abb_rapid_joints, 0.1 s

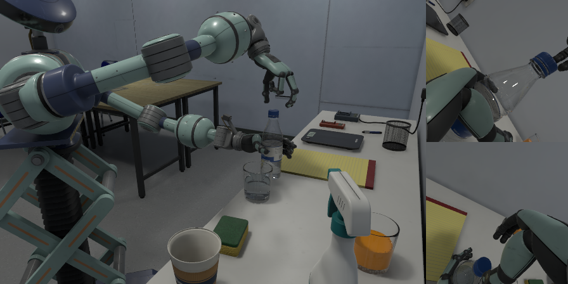R joints 108 20 -95 61 66 -103 93, 695 -212 248, 0 0 -100, 53 -85 0, 60, tips 15 9 125, 24 84 125, 7 85 125, -10 40 66. L joints 58 -5 -64 53 -17 -2 156, 692 -236 106, 9 -100 0, -100 -9 3, 71, tips 15 -6 124, 21 -98 125, 4 -86 125, -13 -87 121. Torso joints 324. Camera 307 -1018 451, 22 91 -35, 97 -24 -2
T_ROB_R: MoveAbsJ [107.8,19.9,-94.6,61.4,66.1,-102.7,92.8], vmax, fine, tool0;
T_ROB_R: g_MoveTo 60.1;
T_ROB_R: Set_thumb [15.0,9.3,124.6];
T_ROB_R: Set_index [23.9,84.0,125.3];
T_ROB_R: Set_middle [6.5,85.0,124.8];
T_ROB_R: Set_ring [-9.8,40.0,65.7];
T_ROB_L: MoveAbsJ [57.6,-4.7,-64.0,52.6,-17.4,-1.8,155.6], vmax, fine, tool0;
T_ROB_L: g_MoveTo 71.1;
T_ROB_L: Set_thumb [14.9,-5.7,123.8];
T_ROB_L: Set_index [21.1,-97.9,124.6];
T_ROB_L: Set_middle [3.9,-85.8,124.8];
T_ROB_L: Set_ring [-12.7,-87.2,121.5];
Set_torso [324.2];

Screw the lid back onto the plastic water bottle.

T_ROB_R: MoveAbsJ [109.7,25.9,-93.2,67.1,66.1,-99.6,84.7], vmax, fine, tool0;
T_ROB_R: g_MoveTo 60.4;
T_ROB_R: Set_thumb [15.0,9.8,124.8];
T_ROB_R: Set_index [23.7,83.6,125.4];
T_ROB_R: Set_middle [6.5,84.7,125.0];
T_ROB_R: Set_ring [-9.8,40.3,65.1];
T_ROB_L: g_MoveTo 85.5;
T_ROB_L: Set_thumb [14.9,3.4,124.3];
T_ROB_L: Set_index [20.9,-102.3,125.0];
T_ROB_L: Set_middle [3.9,-96.9,125.3];
T_ROB_L: Set_ring [-12.7,-97.7,121.5];
